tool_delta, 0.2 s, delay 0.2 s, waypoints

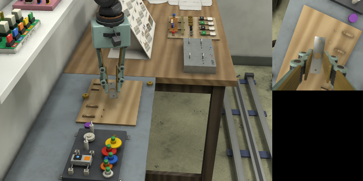R -86 670 1109, -1 100 1, -99 -1 -16, 27. Base. Camera 759, 0 53 85, 100 0 0

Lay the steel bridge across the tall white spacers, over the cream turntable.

R606551480499501509494 B500500500
